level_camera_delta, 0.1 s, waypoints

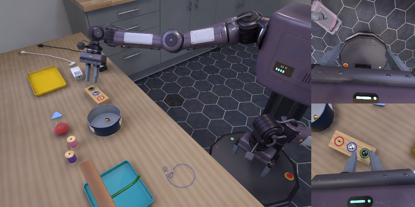R -311 565 785, -18 84 -50, -94 0 33, 30. L 343 717 434, 0 100 0, -68 0 74, 110. Camera 1401, -1 68 74, 100 2 0

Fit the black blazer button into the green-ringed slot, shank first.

R506480502499500499500 L500501500500500500500
